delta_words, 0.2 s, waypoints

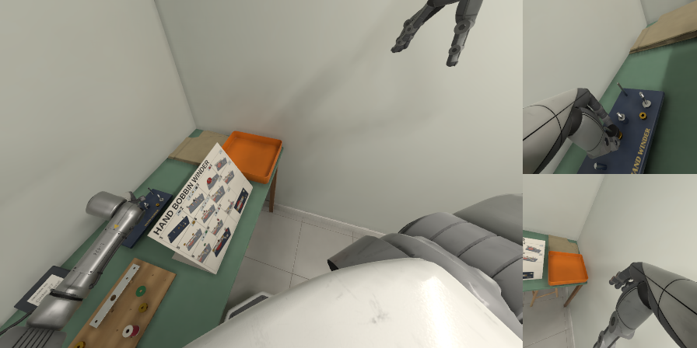R 374 120 476, 0 100 0, -45 0 90, 104, tips 9 -10 133, 25 112 135, 7 113 135, -11 113 131. L -535 682 380, 0 100 0, 59 0 -81, 11, tips 16 -33 134, 16 -71 136, 7 -49 68, -11 -46 60. Base. Camera 736, 0 76 65, 100 0 0

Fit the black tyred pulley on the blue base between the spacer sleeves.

R right 0 L down 5 close 11t499488497i501512497m500500500r500501501 B500500500
